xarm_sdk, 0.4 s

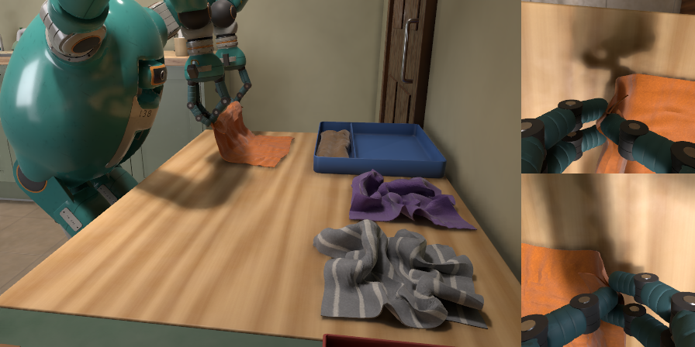R 351 -143 108, 12 0 -99, -99 -1 -12, 0, tips 0 -2 141, 12 9 146, -12 -1 142. L 353 97 109, 12 0 -99, 99 0 12, 0, tips 0 3 141, 12 -8 145, -12 -8 145. Base. Camera 635 -1124 318, -16 93 -32, 99 17 -1
right.set_servo_cartesian([350.8, -143.3, 107.9, -173.0, -0.1, -89.6])
right.set_gripper_position(0)
right.move_thumb(0.0, -1.5, 140.7)
right.move_index(11.5, 8.6, 145.7)
right.move_middle(-11.5, -1.1, 141.7)
left.set_servo_cartesian([352.8, 96.9, 109.4, 172.8, -0.2, 90.2])
left.set_gripper_position(0)
left.move_thumb(0.0, 3.1, 140.7)
left.move_index(11.5, -7.8, 144.8)
left.move_middle(-11.5, -7.6, 144.6)
base.move(0.0, 0.0, 0.0)

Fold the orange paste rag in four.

right.set_servo_cartesian([340.9, -145.2, 97.3, -174.3, -0.2, -89.7])
right.move_thumb(0.0, 18.8, 126.8)
right.move_index(11.5, -15.2, 133.4)
right.move_middle(-11.5, -13.4, 134.8)
left.set_servo_cartesian([342.2, 96.9, 98.6, 174.0, -0.1, 90.2])
left.move_thumb(0.0, -17.5, 127.6)
left.move_index(11.5, 13.1, 133.7)
left.move_middle(-11.5, 12.5, 133.6)
base.move(0.1, 0.2, 0.0)
